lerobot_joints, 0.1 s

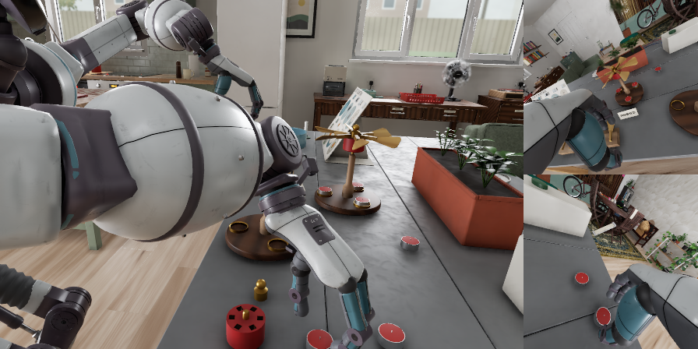R joints 141 62 -111 115 58 -93 112, 729 -387 53, 0 0 -100, 54 -84 0, 58, tips 22 19 154, 34 97 155, 9 97 155. L joints -7 123 59 131 78 -72 78, 640 198 234, 0 0 -100, -100 -8 0, 52, tips 21 -21 153, 34 -94 155, 9 -94 155. Torso joints 276. Base. Camera 587 -752 406, 13 93 -34, 99 -12 3
{"right_j1.pos": 140.8, "right_j2.pos": 61.8, "right_j3.pos": -111.4, "right_j4.pos": 114.7, "right_j5.pos": 58.0, "right_j6.pos": -92.6, "right_j7.pos": 111.5, "right_grip.pos": 48, "right_thumb_x.pos": 21.6, "right_thumb_y.pos": 19.1, "right_thumb_z.pos": 153.6, "right_index_x.pos": 33.8, "right_index_y.pos": 97.1, "right_index_z.pos": 154.8, "right_middle_x.pos": 8.8, "right_middle_y.pos": 97.3, "right_middle_z.pos": 154.7, "left_j1.pos": -6.9, "left_j2.pos": 123.1, "left_j3.pos": 58.9, "left_j4.pos": 130.7, "left_j5.pos": 78.1, "left_j6.pos": -71.9, "left_j7.pos": 78.4, "left_grip.pos": 44, "left_thumb_x.pos": 21.2, "left_thumb_y.pos": -21.3, "left_thumb_z.pos": 153.3, "left_index_x.pos": 33.6, "left_index_y.pos": -94.0, "left_index_z.pos": 154.6, "left_middle_x.pos": 9.0, "left_middle_y.pos": -93.8, "left_middle_z.pos": 154.7, "t1.pos": 276.4, "forward.pos": 0.0, "left.pos": 0.0, "turn_left.pos": 0.0}

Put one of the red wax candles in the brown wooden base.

{"right_j1.pos": 140.8, "right_j2.pos": 61.8, "right_j3.pos": -111.4, "right_j4.pos": 114.7, "right_j5.pos": 58.0, "right_j6.pos": -92.7, "right_j7.pos": 111.5, "right_grip.pos": 48, "right_thumb_x.pos": 21.6, "right_thumb_y.pos": 19.1, "right_thumb_z.pos": 153.7, "right_index_x.pos": 33.7, "right_index_y.pos": 97.0, "right_index_z.pos": 155.0, "right_middle_x.pos": 8.8, "right_middle_y.pos": 96.2, "right_middle_z.pos": 154.7, "left_j1.pos": -6.9, "left_j2.pos": 123.1, "left_j3.pos": 58.9, "left_j4.pos": 130.7, "left_j5.pos": 78.1, "left_j6.pos": -71.9, "left_j7.pos": 78.4, "left_grip.pos": 44, "left_thumb_x.pos": 21.4, "left_thumb_y.pos": -21.5, "left_thumb_z.pos": 153.2, "left_index_x.pos": 33.6, "left_index_y.pos": -94.0, "left_index_z.pos": 154.6, "left_middle_x.pos": 9.0, "left_middle_y.pos": -94.2, "left_middle_z.pos": 154.7, "t1.pos": 276.4, "forward.pos": -0.1, "left.pos": 0.0, "turn_left.pos": 0.0}
